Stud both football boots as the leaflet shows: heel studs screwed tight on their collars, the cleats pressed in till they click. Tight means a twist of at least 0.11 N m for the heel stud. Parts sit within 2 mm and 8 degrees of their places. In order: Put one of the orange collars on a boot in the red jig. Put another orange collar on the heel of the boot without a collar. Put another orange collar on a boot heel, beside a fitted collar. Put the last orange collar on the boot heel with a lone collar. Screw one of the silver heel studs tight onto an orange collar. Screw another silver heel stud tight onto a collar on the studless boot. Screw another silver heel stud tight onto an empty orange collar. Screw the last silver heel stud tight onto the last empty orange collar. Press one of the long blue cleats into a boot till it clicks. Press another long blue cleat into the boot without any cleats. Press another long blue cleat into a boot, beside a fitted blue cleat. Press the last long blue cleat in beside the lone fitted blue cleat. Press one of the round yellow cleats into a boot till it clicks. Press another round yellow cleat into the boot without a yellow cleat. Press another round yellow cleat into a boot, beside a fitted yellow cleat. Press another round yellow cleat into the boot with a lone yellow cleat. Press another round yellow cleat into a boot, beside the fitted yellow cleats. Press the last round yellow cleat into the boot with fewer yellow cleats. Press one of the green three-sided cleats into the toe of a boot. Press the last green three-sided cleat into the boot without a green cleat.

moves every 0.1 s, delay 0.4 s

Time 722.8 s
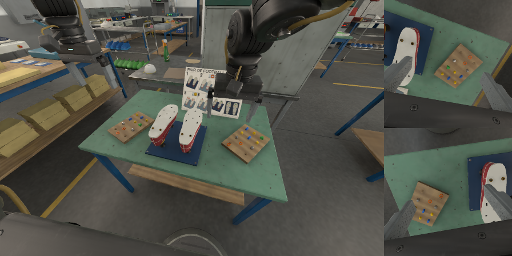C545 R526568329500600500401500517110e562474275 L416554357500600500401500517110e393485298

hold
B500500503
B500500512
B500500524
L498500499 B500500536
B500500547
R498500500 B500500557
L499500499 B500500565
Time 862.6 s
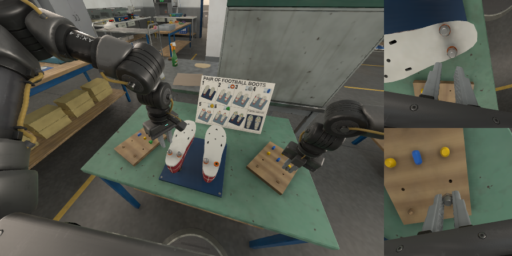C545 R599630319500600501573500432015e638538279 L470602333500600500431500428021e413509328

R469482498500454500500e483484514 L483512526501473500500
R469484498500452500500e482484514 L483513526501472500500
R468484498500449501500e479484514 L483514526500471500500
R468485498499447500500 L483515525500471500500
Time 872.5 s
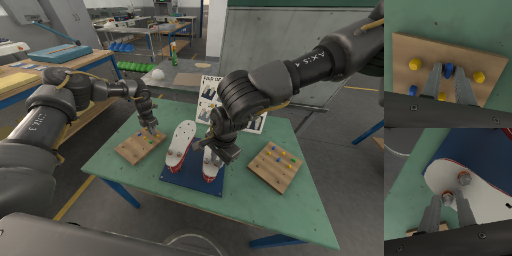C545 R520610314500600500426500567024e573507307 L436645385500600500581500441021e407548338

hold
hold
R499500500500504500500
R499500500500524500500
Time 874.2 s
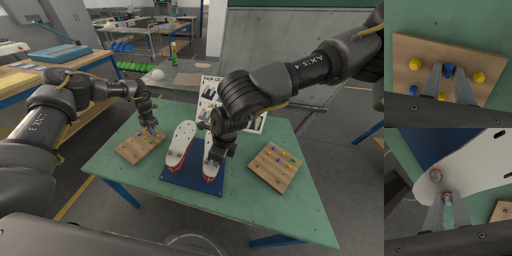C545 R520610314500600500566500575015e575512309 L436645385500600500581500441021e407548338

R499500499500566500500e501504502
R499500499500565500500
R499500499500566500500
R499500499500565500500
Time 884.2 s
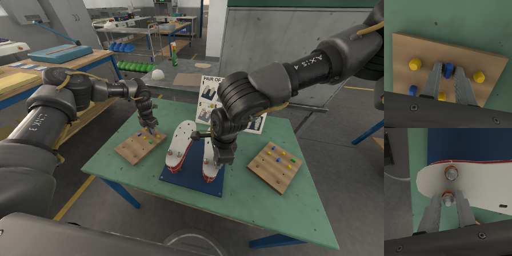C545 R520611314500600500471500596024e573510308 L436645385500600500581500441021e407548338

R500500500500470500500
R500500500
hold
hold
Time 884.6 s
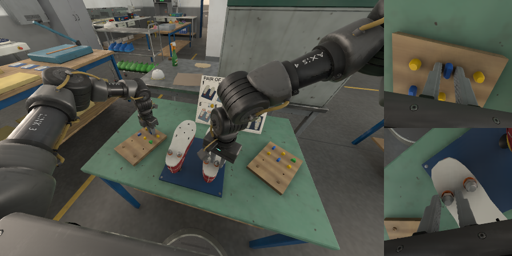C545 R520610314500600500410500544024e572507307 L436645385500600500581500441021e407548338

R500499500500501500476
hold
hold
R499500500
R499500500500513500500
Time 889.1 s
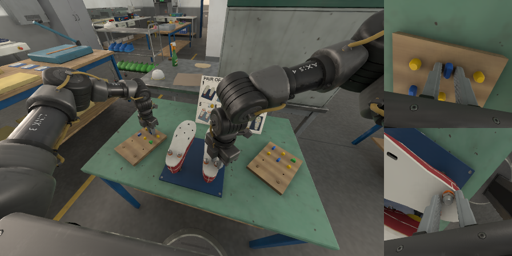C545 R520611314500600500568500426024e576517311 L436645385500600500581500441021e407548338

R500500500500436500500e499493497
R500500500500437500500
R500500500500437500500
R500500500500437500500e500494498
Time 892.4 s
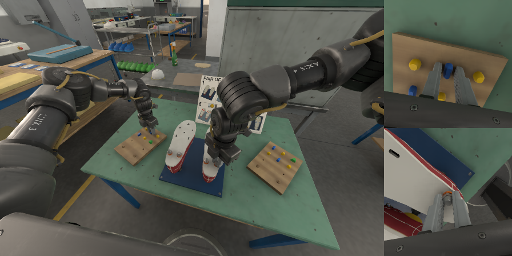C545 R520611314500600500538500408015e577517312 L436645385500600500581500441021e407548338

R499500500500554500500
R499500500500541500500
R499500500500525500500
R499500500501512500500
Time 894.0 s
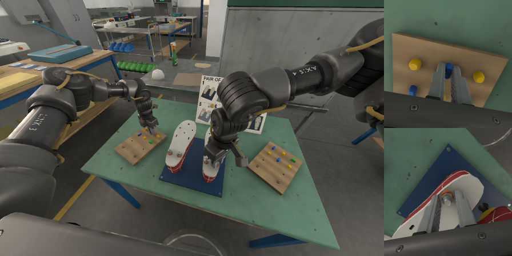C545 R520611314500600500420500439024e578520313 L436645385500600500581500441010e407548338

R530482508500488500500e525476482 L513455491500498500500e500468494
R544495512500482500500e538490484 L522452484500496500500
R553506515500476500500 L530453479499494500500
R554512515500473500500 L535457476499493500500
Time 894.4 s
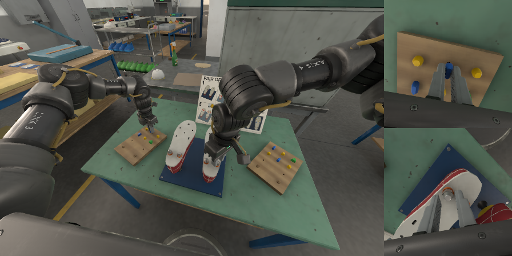C545 R522605314500600500422500438024e580513309 L437638385500600500581500441010e406542337

R552515514500470500500 L538463473499492500500e515471496
R551516514500468500500 L540467471499491500500e518471496
R551517514500466499500 L543472469499490500500e521471495
R551519514501465499500 L546475467500490500500e525474496
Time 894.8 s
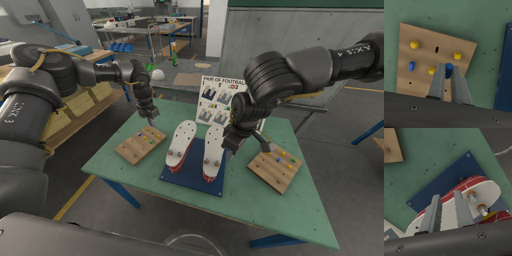C545 R538603319500600500440500420021e596513304 L445621379500600501584500446010e406530335

R551521514501465500500 L548481466500490500500e527480497
R550522514500465500500 L548485466499491500500e528488500
R549522514500466499500 L546491467499492500500e529493501
R548522514501467499500 L544495469499493500500
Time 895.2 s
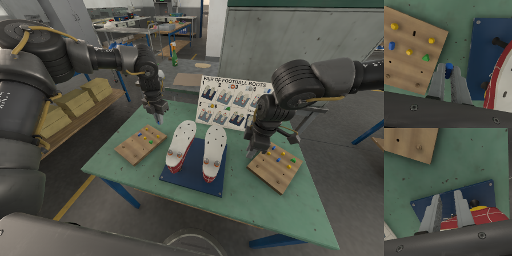C545 R558610324500600500478500402021e610518299 L461608368500600500590500457010e414519333

R548524514501469500500 L539500472500494499500
R547525514501472500500 L532503477500496499500
R546526513500475500500e518523492 L524504483
R542525512500480499500 L517503488499499500500
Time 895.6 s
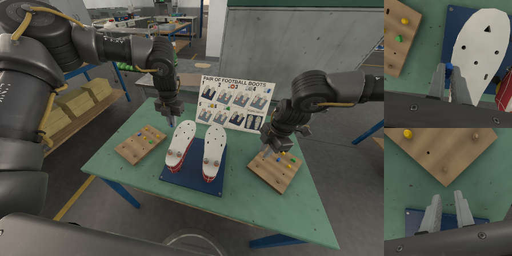C545 R577618330500600500524500403021e620524293 L479603355500600500595500468010e425515333

R535523510501486499500 L510502493
R528521508501492499500e510521496 L505502496
R519518505e508522498
R512514503e505516499 L500500499
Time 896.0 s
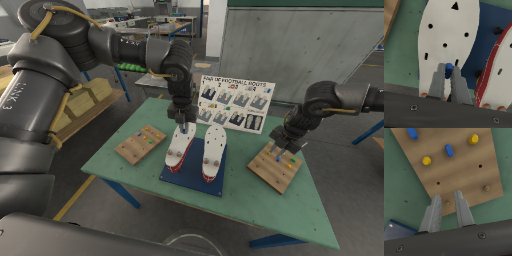C545 R595628335499600499557500418021e627532290 L490604347500600500596500472010e433516334

R506509503e502507500
R502506501e501504500
Re500500500
hold
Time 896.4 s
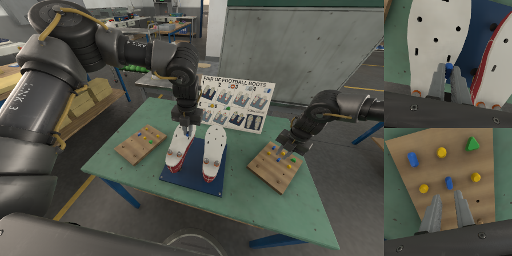C545 R605636337500600500565500424021e630539289 L493604345500600500596500473010e435516334

R500499500
hold
hold
R500505500 L501505502
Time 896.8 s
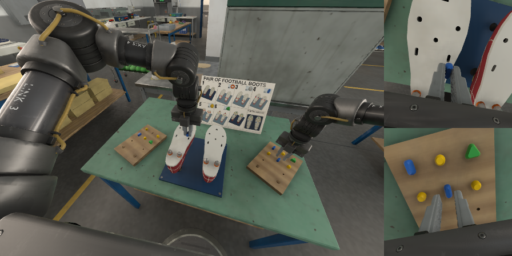C545 R606638338500600500565500424021e630540289 L493604345500600500596500473010e435516334

R500510500 L501511504
R500513500 L501514504
R500512500 L501513503
R500510500 L500511502
R500508499 L500509500
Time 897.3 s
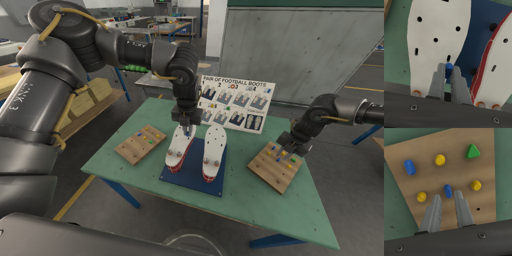C545 R606639338500600500565500424021e630541290 L493605346500600500596500473010e435518335

R500505500 L500508500
R500503500 L500509500
R500502500 L500510500
L500511500
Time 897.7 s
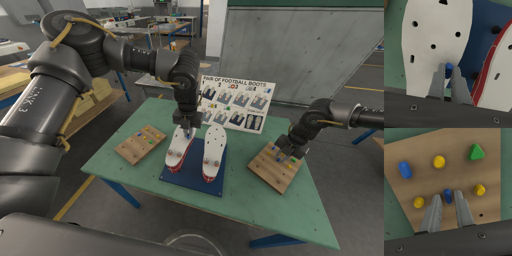C545 R606644338500600500565500424021e630544290 L493610347500600499596500473010e436521336

L500512500500500500500
L500511500
L500507500
L500503500
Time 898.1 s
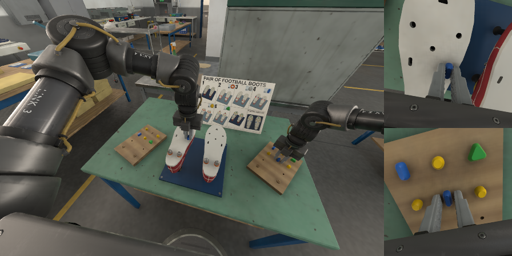C545 R606645338500600500565500424021e630544291 L493612347500600500596500473010e436522337

L500500500
L500498500
hold
hold
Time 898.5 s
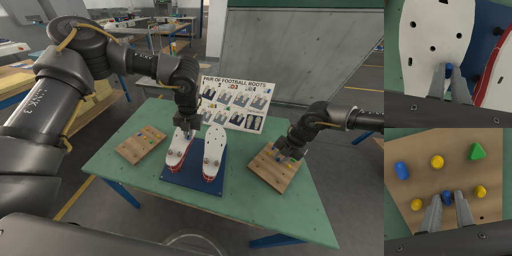C545 R606645338500600500565500424021e630544291 L493612347500600501596500473010e436522337

L500500500
hold
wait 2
R500500500500500500479 L500500500500500500510
hold
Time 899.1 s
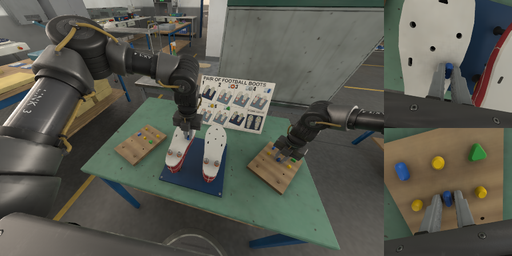C545 R606645338500600500565500424021e630544291 L493612347500600500596500473010e436522336

hold
hold
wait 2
L500499499
R499495500 L500493499
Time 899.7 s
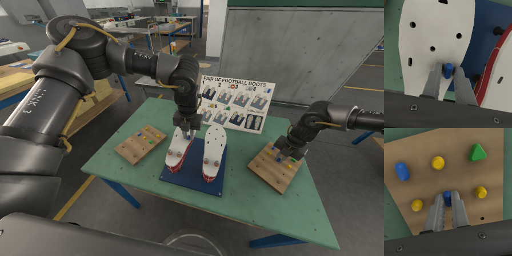C545 R606645338500600500565500424011e630544291 L493612347500600500596500473020e436522336

R499488500 L499486500
R498476500 L493480504500501500500e494481492
R496466500 L483479508e487475489
R485459500500498500500 L468484514500503500500
R473456500500496500500 L455493519500504500500
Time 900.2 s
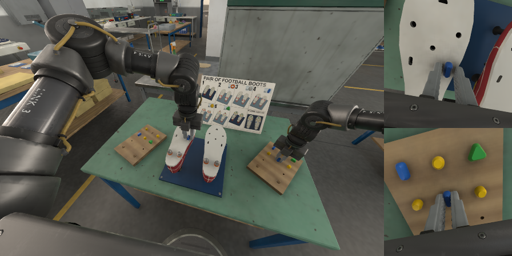C545 R606643338500600500565500424011e630543290 L493610346500600500596500473020e435520336

R461458501500493500500 L446502524500506500500
R455462501499492500500 L444507526500507500500
R451466501499490500500e475475514 L445509526500508500500
R450470500499489500500e472475515 L446510525500508500500
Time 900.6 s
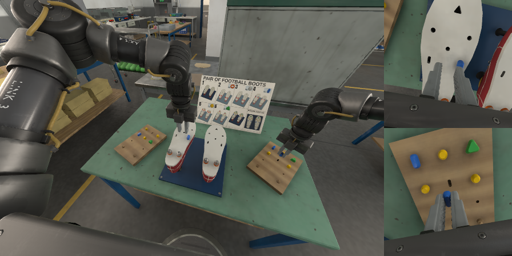C545 R601629338500600501566501425011e629535290 L482603352500600500595500470020e426514333

R448474500499488500500 L447512524500508500500
R446477500500488501500 L447515524500508501500
R445480501500488501500 L448518524500508501500
R445482501500487500500 L449520524501508500500
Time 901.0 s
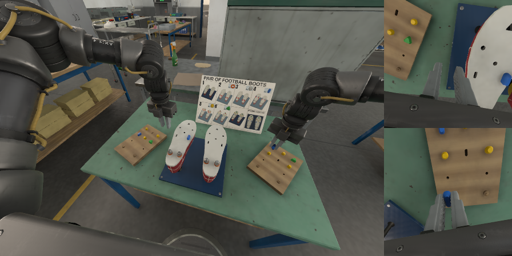C545 R583615338501600500575500434011e620525294 L462606361501600500592499460020e411516331

R444485501500487500500 L451523522501508500500
R442488500500487500500e455484515 L451527522501507500500e479525500
R441491500500488501500e450480512 L455531520500506501500e482532502
R441493501500489500500e449483511 L460535518500505501500
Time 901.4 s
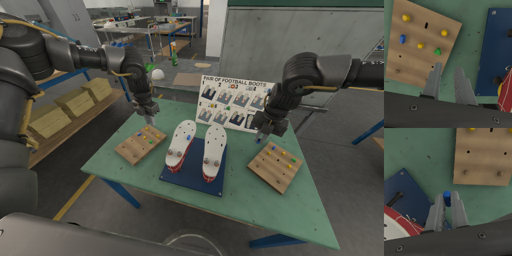C545 R562607338500600500585500447011e607519301 L442613371500600500587499450020e400521330

R443496501500490500500e452492512 L470535514500504500500e490531504
R446499500500491501500e454499512 L479533510e493529503
R453502500500493501500 L489527505501501500500e496523503
R460504500500495501500 L495521502
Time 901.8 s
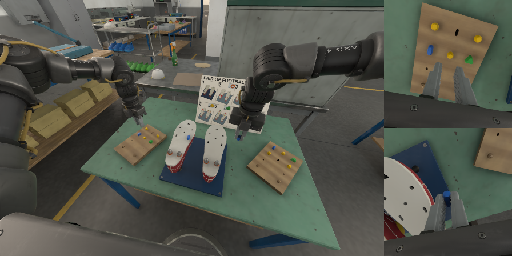C545 R540603339501600500592500462011e589512306 L424624379500600499582499443020e394532331

R469503500500497500500 L499513501
R478503500500498500500 L500508500
R487502500
R493501500
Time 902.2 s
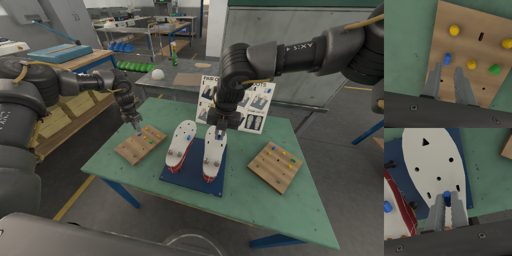C545 R521603339500600500596500471011e573513310 L418636381500600500581500441020e392541332

R497500500
hold
hold
hold
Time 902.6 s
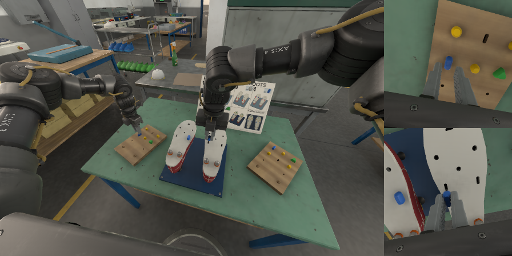C545 R515604339500600500596500473011e567514311 L418638381500600500581500441020e392543332

R501505502 L500505500
R502511504 L500510500
R501514504 L501513500
R501513503 L501513500
R500511501 L500511500
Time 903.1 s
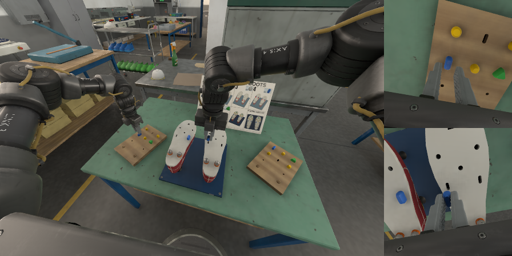C545 R514605339500600500596500473011e566514312 L418638382500600500581500441020e392543332

R501509500 L500508500
R500509499 L500505500
R500510499
R500511500 L500502500
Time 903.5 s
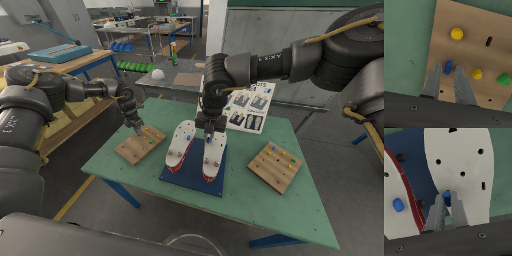C545 R515610341500600500596500473011e566518313 L418643381500600500581500441020e393546333

R499511500
R499512500
hold
R499508500
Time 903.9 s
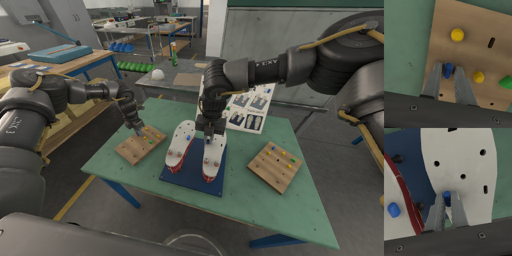C545 R515612341500600500596500473011e566520314 L418645382500600500581500441020e393547333

R499504500
R499501500
R499499500
R499498500
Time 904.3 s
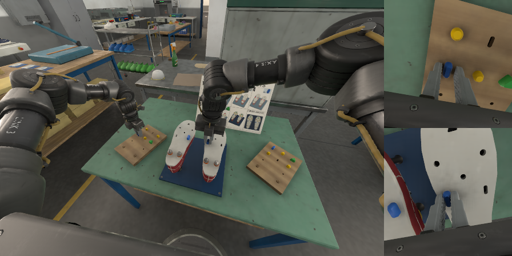C545 R515612341500600501596500473011e565520315 L418645382500600500581500441020e393547334

hold
hold
R500500500
hold
R500500500500500500500
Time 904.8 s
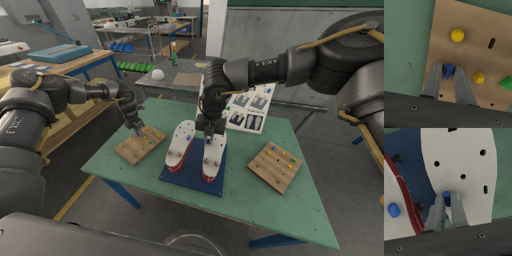C545 R515612341500600500596500473011e566520314 L418645382500600500581500441020e393547333

hold
R500500500500500500510 L500500500500500500479
hold
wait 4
R500497499 L500498499
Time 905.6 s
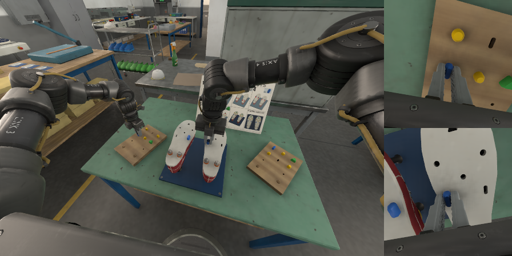C545 R515612341500600500596500473021e566520314 L418645382500600500581500441011e393547333

R500490499 L500492499
R503483500 L501482499
R512479502500501500500 L503471499
R526480504500503500500 L509463496500499500500
R542488507500506501500 L520460490500498500500
R554497509500508501500 L530460484499496501500
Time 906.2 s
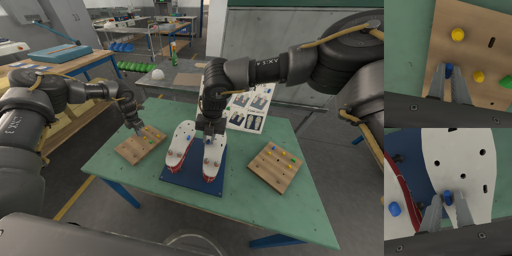C545 R515610340500600500596500473021e566518313 L418643381500600500581500441010e392545332

R560503510500509500500 L538462480499494500500
R561506510500510500500 L542466478499492500500
R558507510500511500500e539504489 L543470477500491500500e517474501
R558508510500512500500 L545472476499491500500e522472501
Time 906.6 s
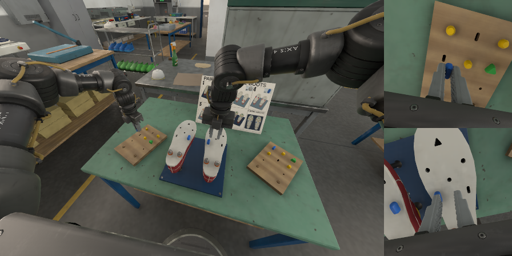C545 R526604343500600500595500468021e579515310 L423630379500600501582500443010e392537331

R558509509500512499500 L546474475499491500500e524475502
R559511509500512499500 L548477474499490500500e526477502
R559514510500513500500 L548479474500490500500e529476501
R558516510500513500500 L548482475500491500500e530480502
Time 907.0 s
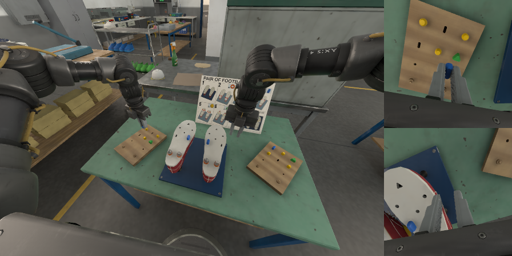C545 R549606346500600500589500455021e594516306 L439617371500600501588500452010e397527331

R557518509500512500500 L547485475500492499500e530487503
R555520509500511499500 L544488477499493499500
R554524509500511499500 L537493480499495500500
R551527509501510499500 L530497484499497500500
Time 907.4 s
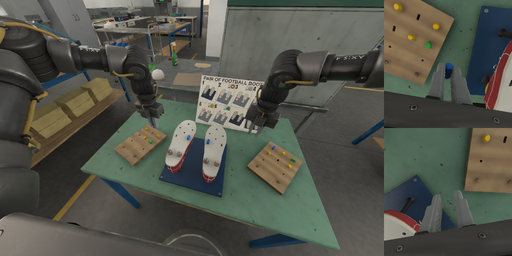C545 R571610350499600500581500441021e607521302 L457608361500600501593501464010e408518331

R546531509501508500500e517529498 L522500488
R539533507501507500500e513530500 L515501492500499499500
R529533504500505500500e508528502 L509501495
R519530503 L504501497
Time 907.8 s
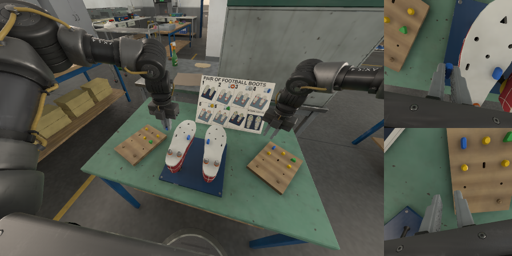C545 R593619353500600499571500430021e615528300 L473603353500600500596500472010e419516333

R510524502 L501501499
R504517501e502514501
R501510500e503513500 L500500500
R501505499
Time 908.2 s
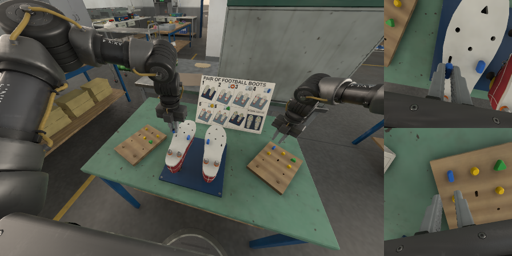C545 R606631356499600500565500424021e618539300 L478604349500600500596500473010e421516333

R500502500
hold
hold
hold
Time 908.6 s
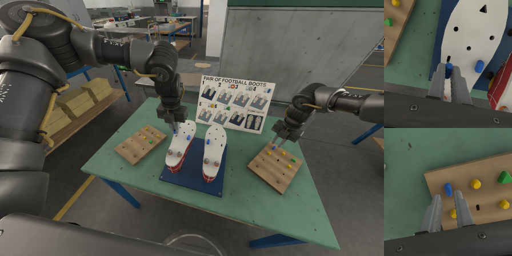C545 R608637356500600500565500424021e619544300 L478604349500600500596500473010e422516333

R500504500 L500505502
R500510500 L501510503
R500513500 L501514503
R500513501 L501514503
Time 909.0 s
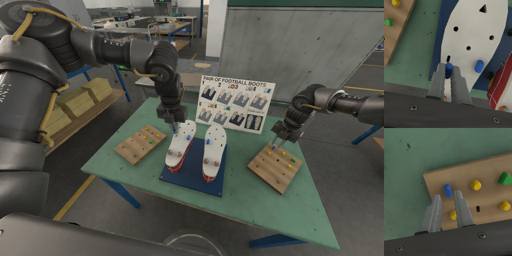C545 R609638356500600500565500424021e619544300 L478604349500600500596500473010e422516333

R500510500 L500511502
R500508500 L500508500
R500505500 L500509499
R500504500 L500510499
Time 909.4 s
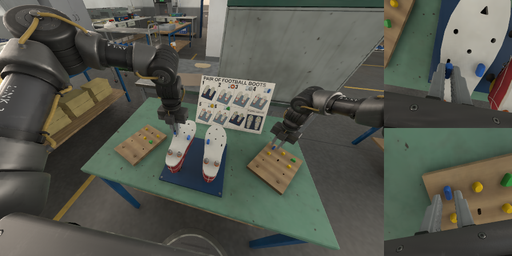C545 R609641356500600500565500424021e619547301 L479608350500600500596500473010e422520335

L500510500
L500511500
L500512500
L500511500
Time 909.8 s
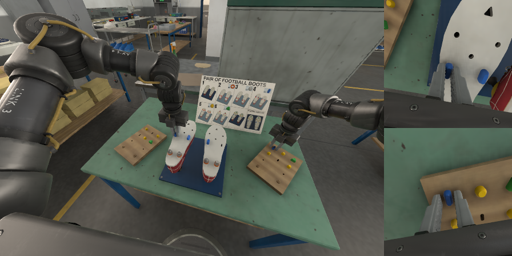C545 R609644356500600500565500424021e618548302 L479612351500600500596500473010e423522336

L500508500
L500504500
L500501500
L500499500
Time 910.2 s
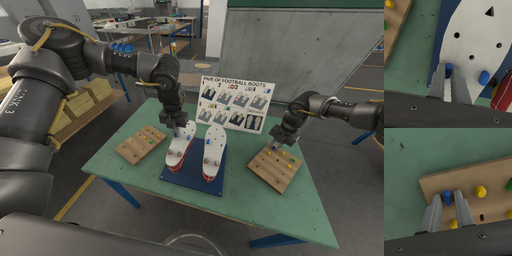C545 R609645357500600500565500424021e618549302 L479612352500600501596500473010e423522337

L500498500
hold
hold
R500500499500500500479 L500498500500500500514
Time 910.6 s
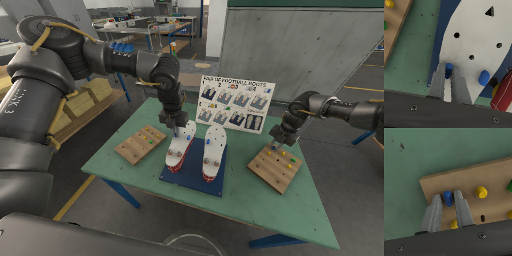C545 R609645356500600500565500424021e618548302 L479612351500600500596500473010e423522336

hold
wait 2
R499496500 L500497500
R499490500 L500493500
R498480500 L498486501
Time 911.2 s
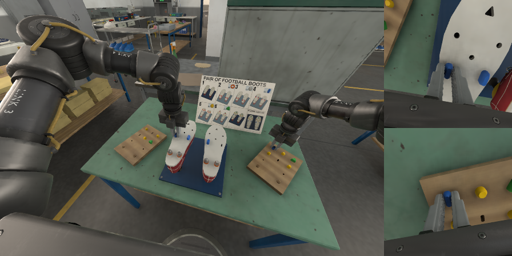C545 R609645356500600500565500424011e618548301 L479611351500600500596500473024e423522336

R496470499 L496480502
R487462496500499500500 L488481508500502500500
R474460492500496500500 L478490518500504500500e487491494
R461462490500493500500 L469501525500507500500
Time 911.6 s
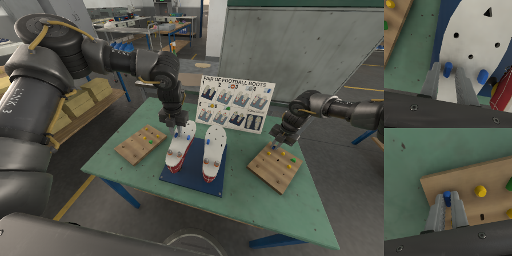C545 R608643356500600500565500424011e619546301 L479610351500600500596500473024e422520335

R454466488499491500500 L466508529500508500500
R450470487499489500500 L466514528500509500500
R449473486499487500500e482474505 L468518527500510500500
R447475486500486500500e477470506 L470521525501510500500
